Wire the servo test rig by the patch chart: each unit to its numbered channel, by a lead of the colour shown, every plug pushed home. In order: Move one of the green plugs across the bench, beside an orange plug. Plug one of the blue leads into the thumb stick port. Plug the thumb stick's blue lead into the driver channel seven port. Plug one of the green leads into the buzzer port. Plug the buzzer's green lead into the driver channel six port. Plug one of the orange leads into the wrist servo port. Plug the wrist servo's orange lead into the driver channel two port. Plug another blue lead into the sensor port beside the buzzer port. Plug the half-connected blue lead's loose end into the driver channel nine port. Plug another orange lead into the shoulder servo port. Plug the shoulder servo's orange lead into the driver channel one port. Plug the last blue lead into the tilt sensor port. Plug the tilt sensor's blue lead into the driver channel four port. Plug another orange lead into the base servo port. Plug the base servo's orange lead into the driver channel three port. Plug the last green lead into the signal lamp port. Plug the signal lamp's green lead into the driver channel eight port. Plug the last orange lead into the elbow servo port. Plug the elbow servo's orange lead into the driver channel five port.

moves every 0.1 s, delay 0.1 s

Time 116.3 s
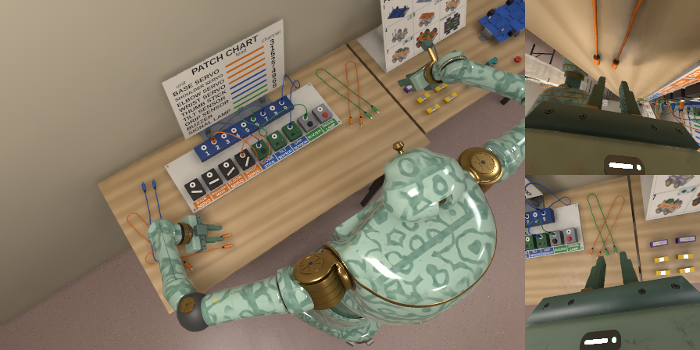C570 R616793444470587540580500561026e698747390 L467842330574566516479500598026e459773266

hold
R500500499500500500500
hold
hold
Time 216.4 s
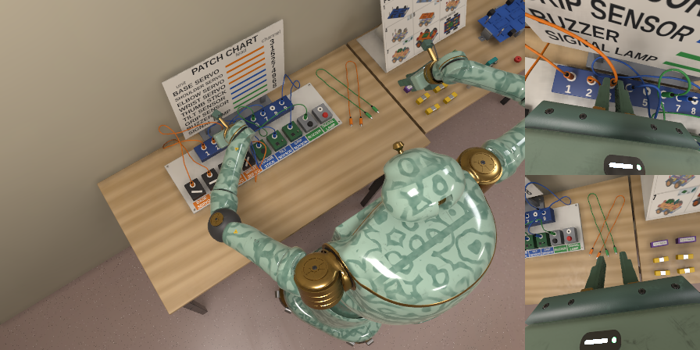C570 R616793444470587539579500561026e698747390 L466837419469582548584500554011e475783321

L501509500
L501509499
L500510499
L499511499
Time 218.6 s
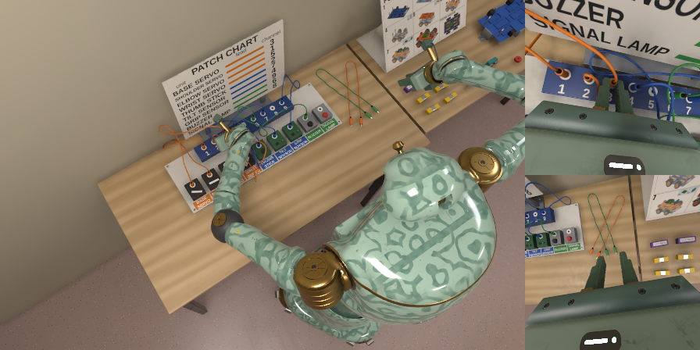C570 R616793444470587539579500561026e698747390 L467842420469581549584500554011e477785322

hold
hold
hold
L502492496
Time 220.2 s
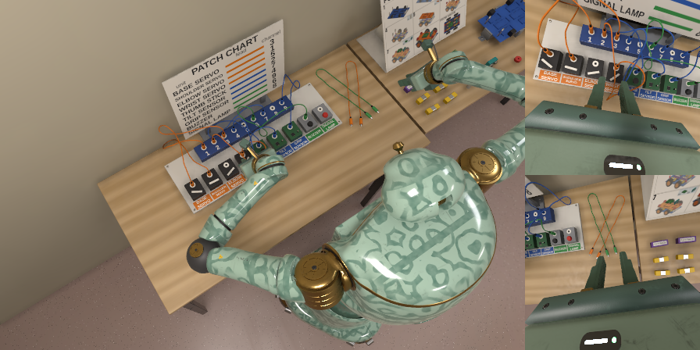C570 R616793444470587539579500561026e698747390 L489813384468581549584500554026e462778301

hold
hold
B500500504
B500500517
B500500535
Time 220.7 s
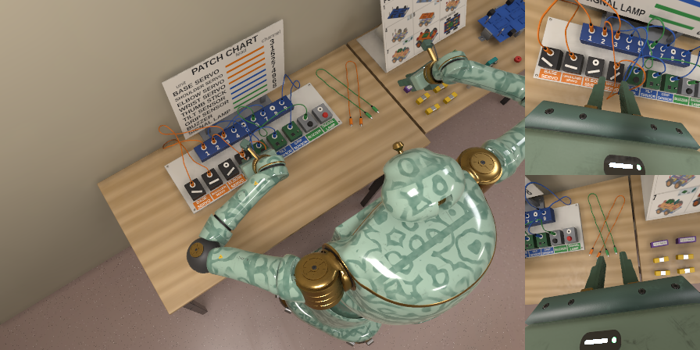C570 R615793444469587539579500562026e696747392 L489813383468581548584500555026e462778298

B501500550
B501500560
B501500564
B501500562
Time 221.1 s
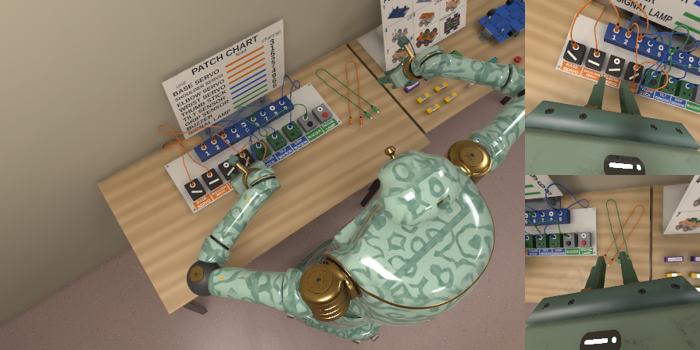C570 R592793446464587534568500573026e679747409 L477814367461582543574500567026e464778277

B501500554
B500500541
B500500524
hold
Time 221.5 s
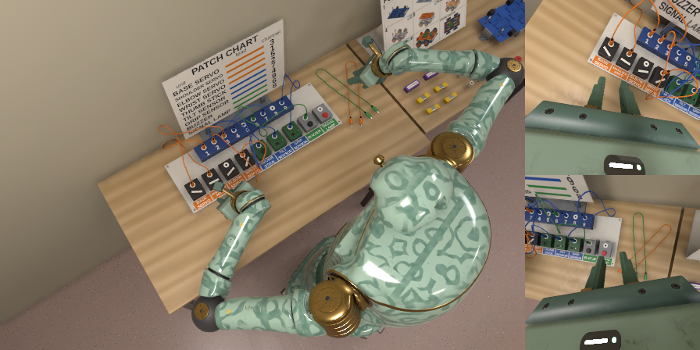C570 R571793445459587528557500582026e665747419 L469814350455582537564500577026e468778262

hold
hold
hold
R506502500495500492500 L495493488
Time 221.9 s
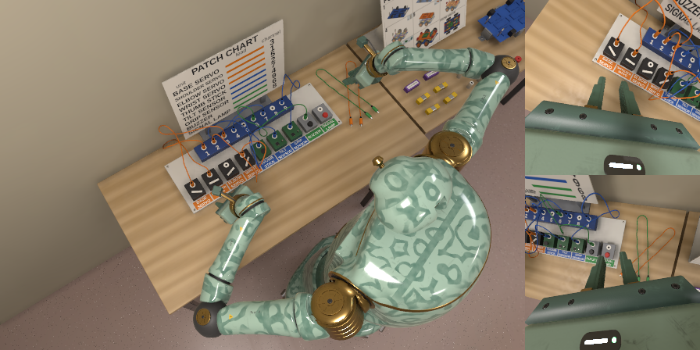C570 R571793445459587528556500583026e665747419 L469813349455582537563500577026e468778262

R513506501489500482500 L490485475499501499500
R518512500483500473500 L484479461498502498500
R523519500479500467500 L480477451498503498500
R526525501477499464500 L477476445498503498500
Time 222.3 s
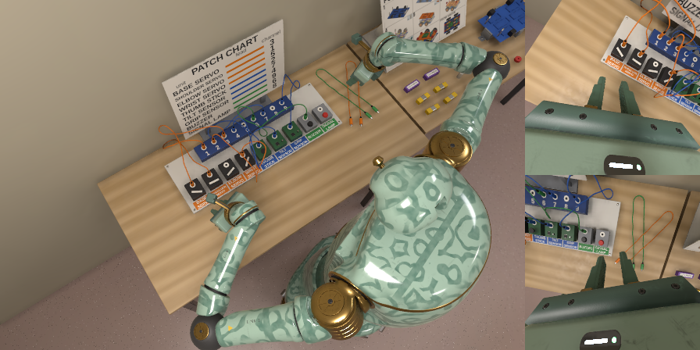C570 R577797446486598510556499583026e653748427 L464807337457583536565500576026e468770245

R527530501477499464500 L477478443498502498500
R526536501479500466500 L477480442498502497500
R525540501480500468500 L476483441498502497500
R524544500482499471500 L477486443498502498500
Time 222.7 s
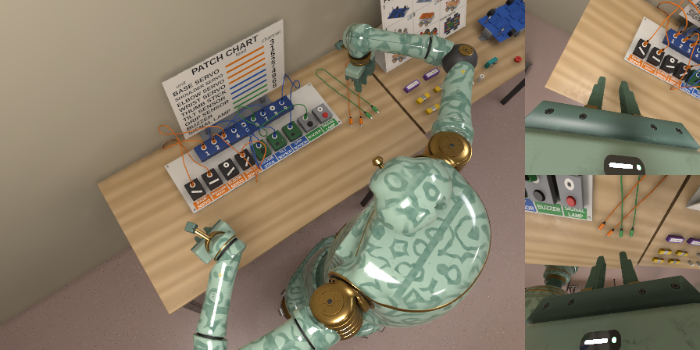C570 R588811446534591478555500583026e633753434 L454798313462585536568500573026e477756218

R523546501485499476500 L479489449498502499500
R521547501489500481500 L484493460
R517545500492500487500 L489496472499501499500
R512538499496499493500 L494499485
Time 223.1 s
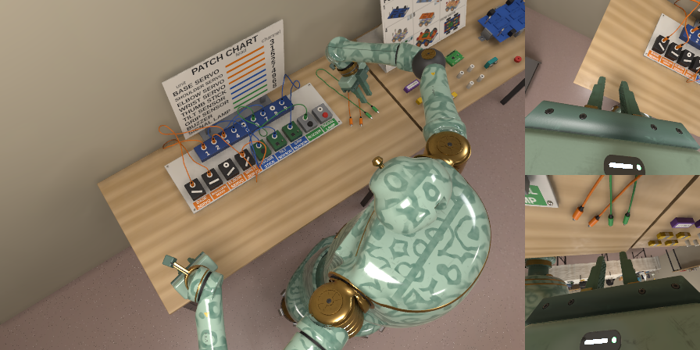C570 R596831446560569460555500583026e618764434 L446794294464586535570500572026e489745205

R508529499 L498500495500500500500
R504516499
hold
R500500500
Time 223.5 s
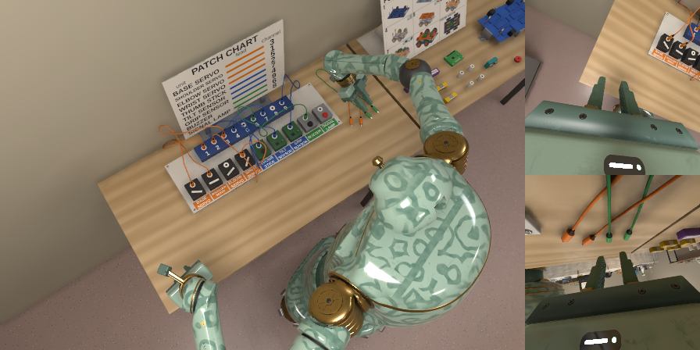C570 R599841446563566459555500584026e616770433 L445794291464586535570500571026e490744204

hold
hold
L500499500
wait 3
R503507497
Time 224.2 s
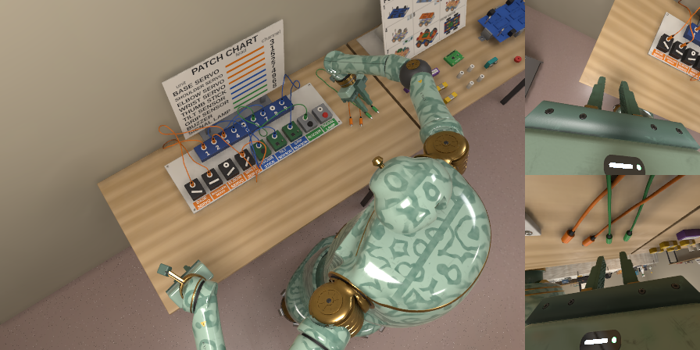C570 R599841446563566459554500584026e616770433 L445794291464587535570500572026e489744204

R506514495500499499500
R506519495
R504520496
R503517498
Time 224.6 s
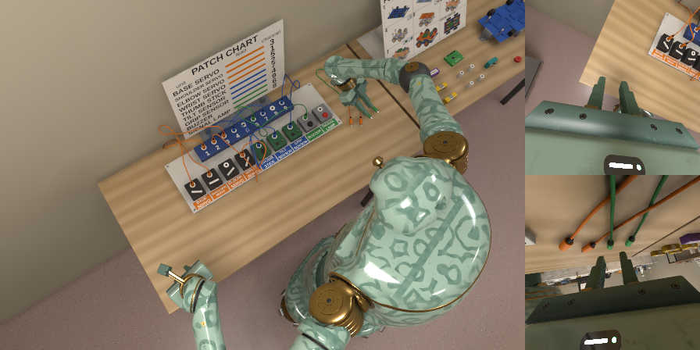C570 R601848444564565459554500584026e615774431 L445794291464587535570500571026e489744204

R503512499
hold
hold
R500500500
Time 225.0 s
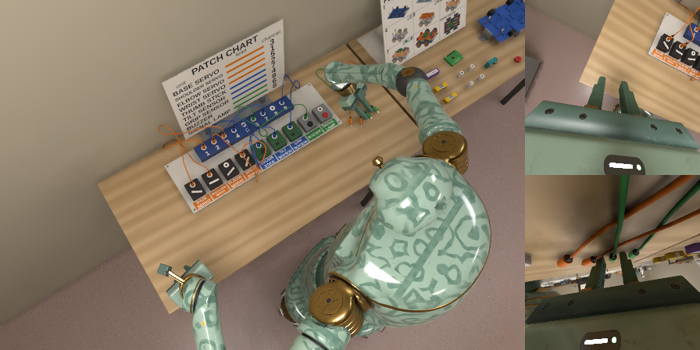C570 R602852444564565459554500584026e615776430 L445794291464587535570500571026e489744204

hold
hold
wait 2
R500501500
hold
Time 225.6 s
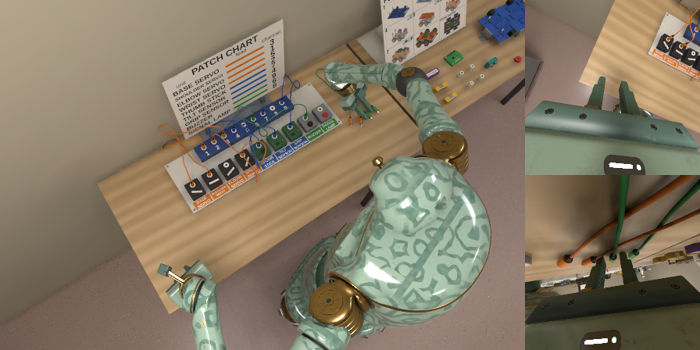C570 R602852444564565459554500584026e615776430 L445794291464587535570500572026e489744204

hold
hold
R500502500
R500503499
hold
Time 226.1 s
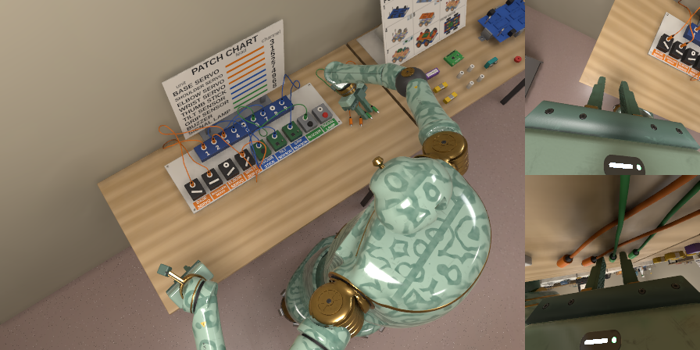C570 R602852444564565459554500584026e614776430 L445794291464586535570500571026e489744204

hold
R501502500500500500474
R501501500
R501501500
hold
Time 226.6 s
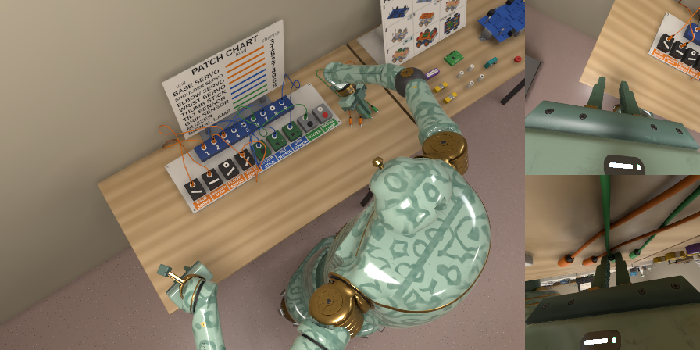C570 R601852444564565459554500584011e614776430 L445794291464587535570500572026e489744204

hold
hold
R501490501500499505500
R501478500498497510500
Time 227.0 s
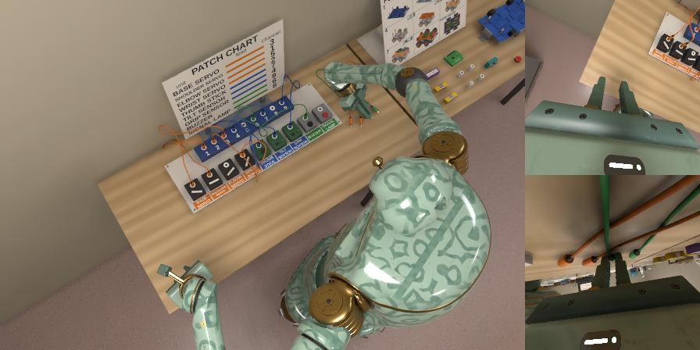C570 R601851444563566459553501585011e617775431 L445794291464587535570500572026e489744204

R501468500498496512500
R501464499498496513500
R500462500499496513500
R501463500500495513500
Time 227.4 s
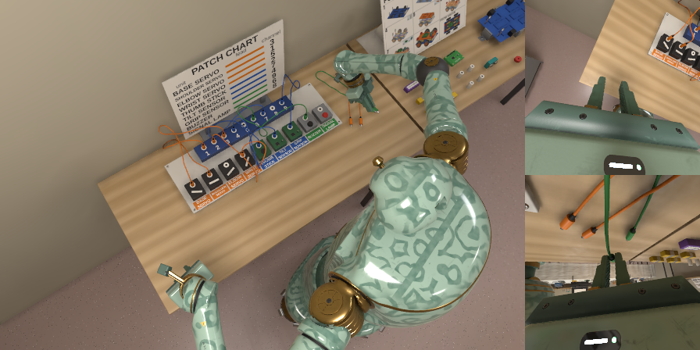C570 R602836444552577463546512588011e631764433 L445794291464586535570500571026e489744204

R502462501501495513500
R503462501503495512500
R503462501504494511500
R504463501504494510500
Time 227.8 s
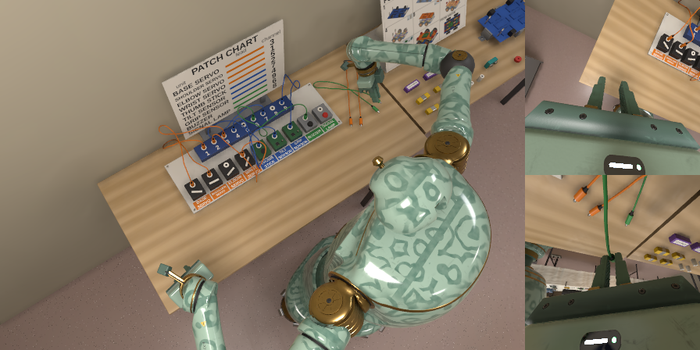C570 R603820444539587471536515592011e645755430 L445794291464586535570500571026e489744204

R506463502505495510500
R508463503507496510500
R510464503509496509500
R512464503509496508500
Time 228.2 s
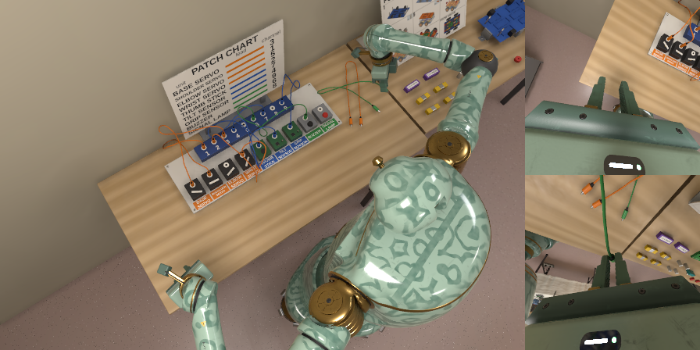C570 R606804446528595484527509596011e657749425 L445794291464586535570500571026e489744204

R513464503510496508500
R513464504511496508500
R513464505513497507500
R513464506514498506500
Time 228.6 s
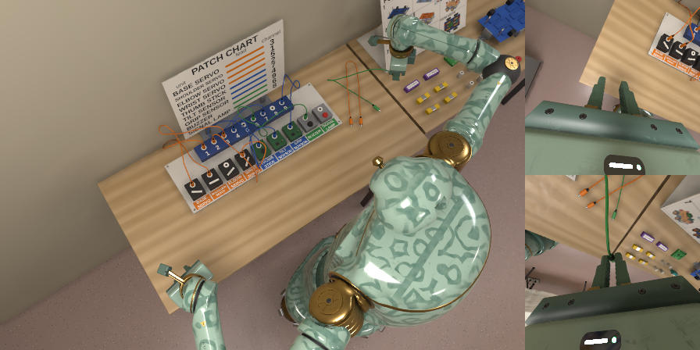C570 R612788447517599502521494598011e668746417 L445794291464586535570500571026e489744204

R511463508515498506500
R509462509516498506500e514501487
R507461511517499507500e511503489
R504460513517500507500e507502493
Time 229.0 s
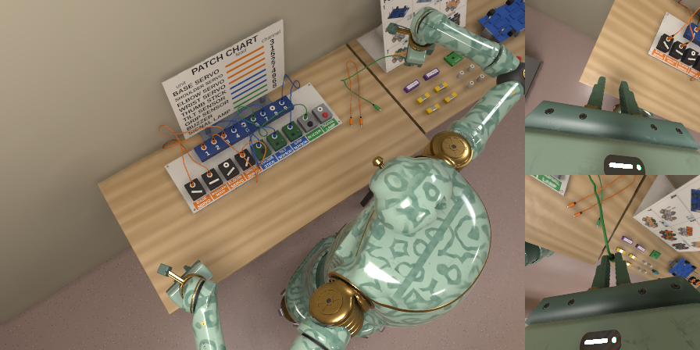C570 R616772451507596526521473594011e674745411 L445794291464587535570500571026e489744204

R501459514517500507500e503501497
R498459514517500507500e500501500
R496458513517501507500e499501502
R496457513517501507500e496499504
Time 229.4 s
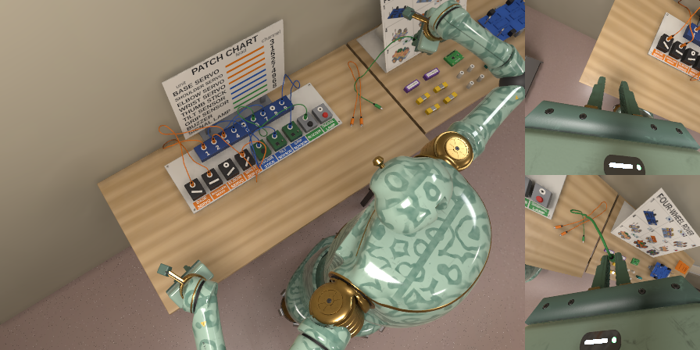C570 R615754457498587550525452584011e674746411 L445794291464587535570500572026e489744204

R495458512516501508500e494500506
R494457511516501508500
R494456510516501508500
R495456508515501508500
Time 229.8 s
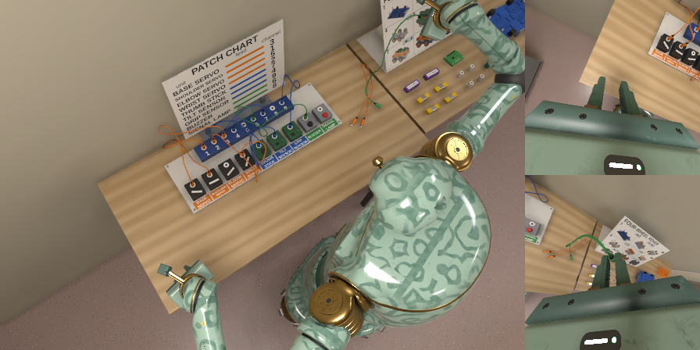C570 R613736462490572569532437571011e671745414 L445794291464587535570500572026e489744204

R495456507515501509500
R496455507514502509500
R496455506514502509500
R495455505514502508500
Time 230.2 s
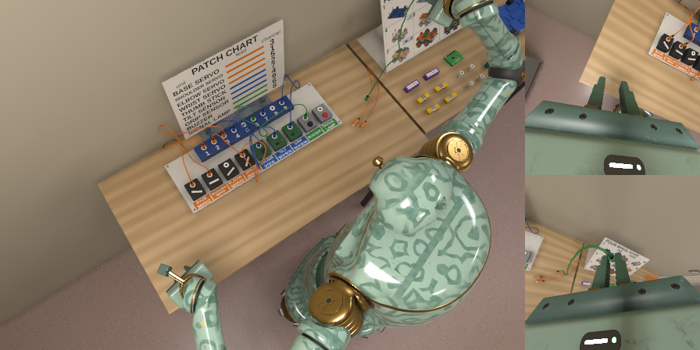C570 R612717464483555582543429556011e666743418 L445794291464586535570500572026e489744204

R495455504514503508500
R496457504513503508500
R497463503511503507500e485491508
R497472501508502506500e490492505
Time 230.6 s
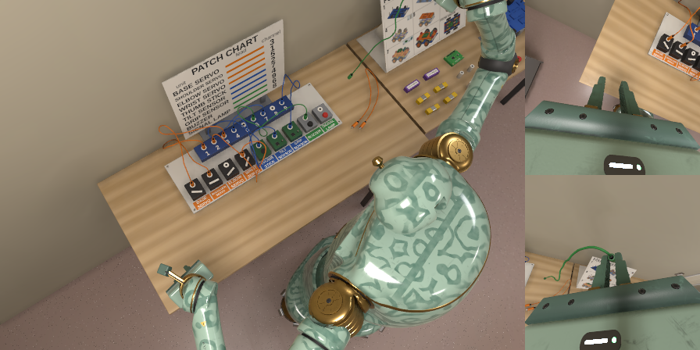C570 R610699466482537591553425541011e659739423 L445794291464587535570500572026e489744204

R498484500505501503500
hold
hold
hold
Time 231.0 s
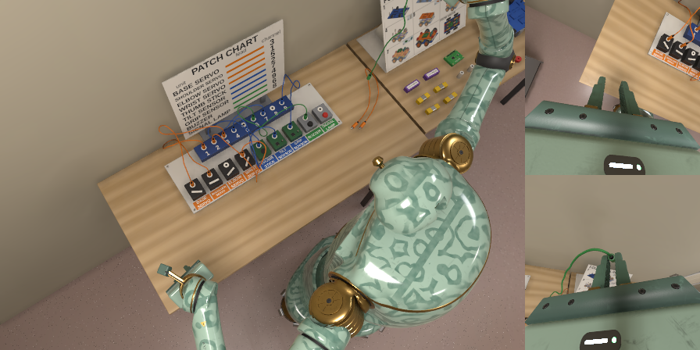C570 R610695466482533593555425537011e657738424 L445794291464587535570500571026e489744204

hold
hold
hold
hold
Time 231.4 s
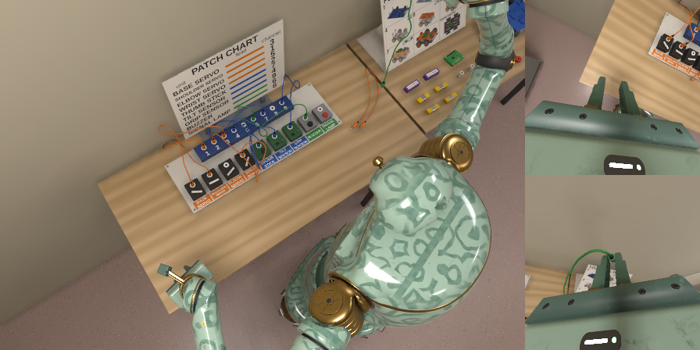C570 R610695466482533593555425537011e657738424 L445794291464587535570500571026e489744204

hold
hold
hold
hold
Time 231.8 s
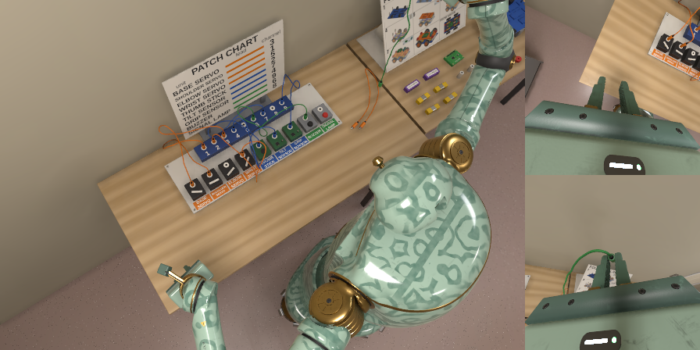C570 R610695466482533593555425537011e657738424 L445794291464587535570500572026e489744204

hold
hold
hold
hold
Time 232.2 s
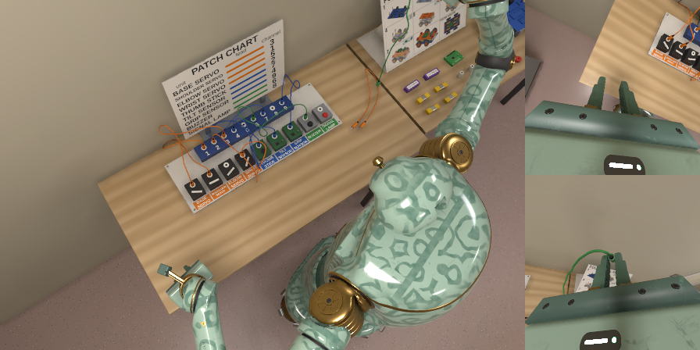C570 R610695466482533593555425537011e657738424 L445794291464587535570500572026e489744204

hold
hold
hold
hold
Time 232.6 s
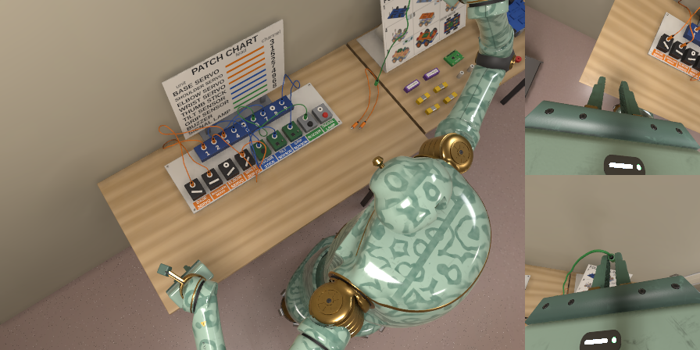C570 R610695466482533593555425537011e657738424 L445794291464587535570500572026e489744204

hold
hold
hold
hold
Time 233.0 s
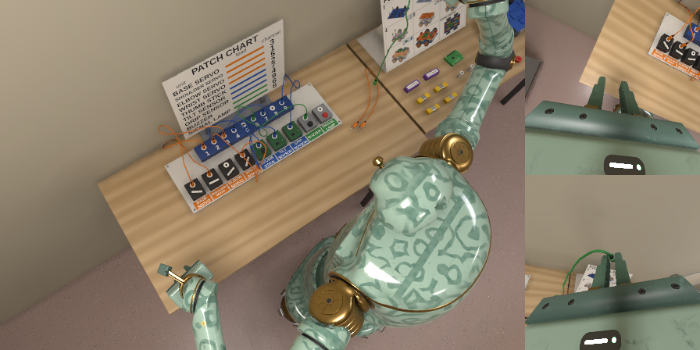C570 R610695466482533593555425537011e657738424 L445794291464587535570500572026e489744204

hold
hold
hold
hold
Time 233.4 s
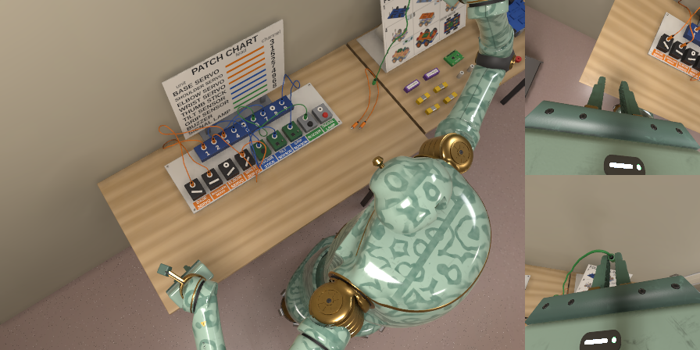C570 R610695466482533593555425537011e657738424 L445794291464587535570500572026e489744204

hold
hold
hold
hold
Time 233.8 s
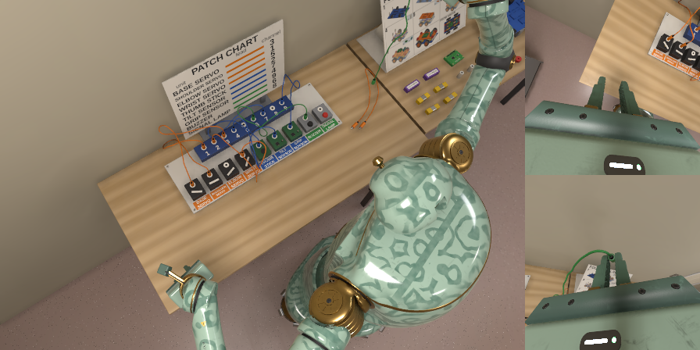C570 R610695466482533593555425537011e657738424 L445794291464587535570500572026e489744204

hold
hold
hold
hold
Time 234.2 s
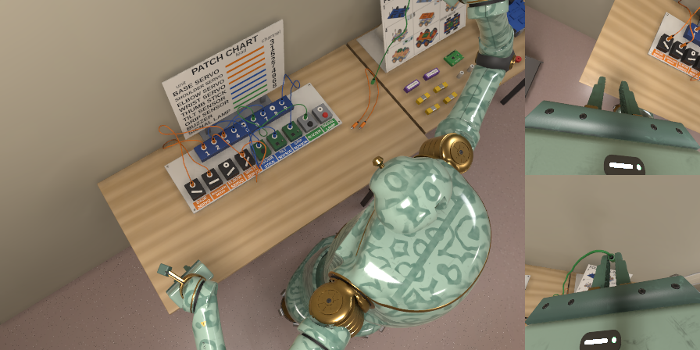C570 R610695466482533593555425537011e657738424 L445794291464587535570500571026e489744204

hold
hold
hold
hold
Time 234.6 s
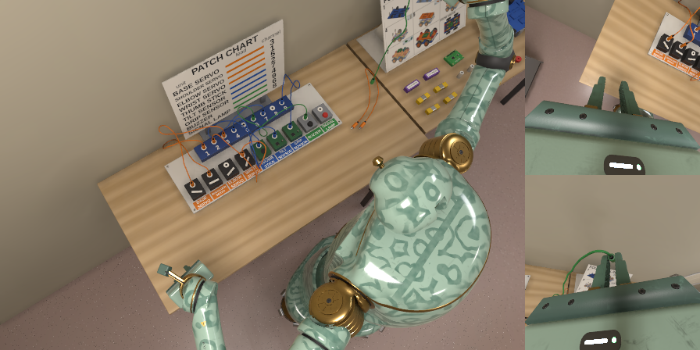C570 R610695466482533593555425537011e657738424 L445794291464587535570500571026e489744204

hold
R495499489501497500500
R490499477503493499500
R485497470503486496500
R483497469502479494500
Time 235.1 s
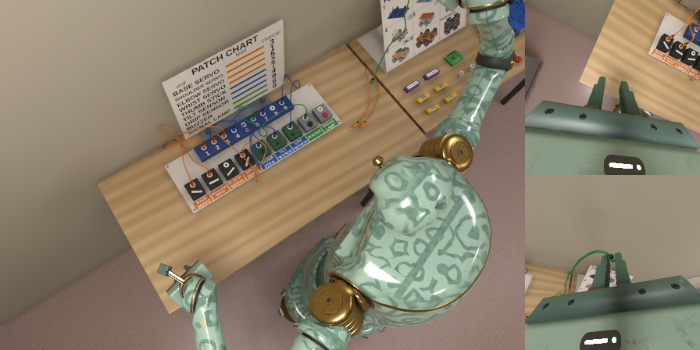C570 R607695460476530592551423539011e658738423 L445794291464587535570500572026e489744204

R481497468502476493500
R481497468503475493500
R479497468504475494500
R480497467504476495500
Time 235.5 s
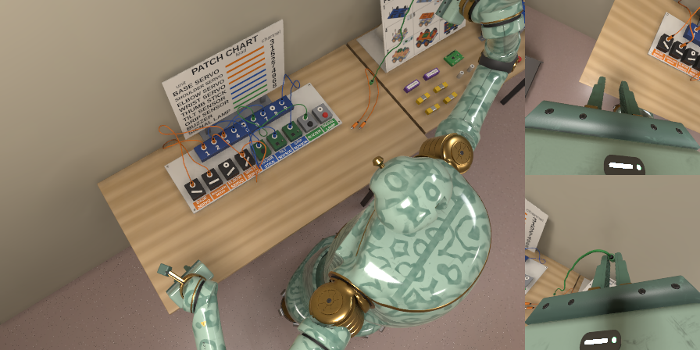C570 R599694447449531581527417549011e660738422 L445794291464587535570500572026e489744204

R480497466505477495500
R481497466506477495500
R481498467507476494500
R482501468507477492500
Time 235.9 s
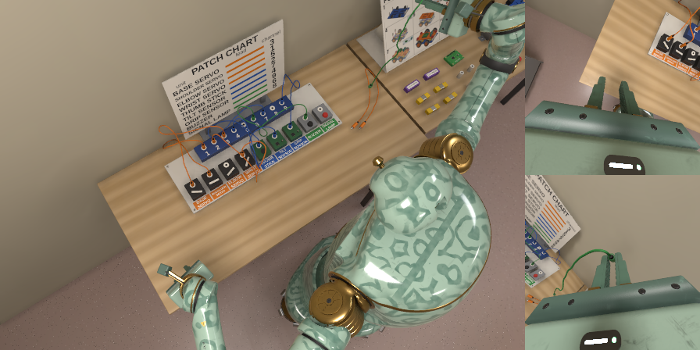C570 R590693433428530562504412547011e660738422 L445794291464587535570500572026e489744204

R483511472507479490500
R485522479507482487500
R489530488507485485500
R492534494506487484500
